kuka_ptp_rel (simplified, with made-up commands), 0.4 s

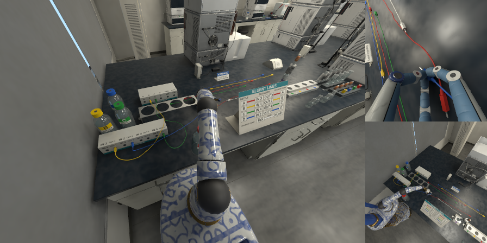R joints 22 69 -4 52 -46 38 -100, 685 -410 18, 22 -63 -74, -25 70 -67, 2, tips 0 -7 141, 10 2 143, -11 2 143. Torso joints 496. Base. Camera 13 123 718, 62 -23 -75, -35 -94 0

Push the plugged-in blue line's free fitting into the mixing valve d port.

PTP_REL {A1 -0.01, A2 0.11, A3 -0.02, A4 -0.06, A5 -0.01, A6 -0.03, A7 0.05}
GRIP(4.7)
SET_thumb({thumb_x 0.0, thumb_y -0.1, thumb_z -0.4})
SET_index({index_x -0.2, index_y -0.4, index_z -0.9})
SET_middle({middle_x 0.3, middle_y -0.5, middle_z -0.9})
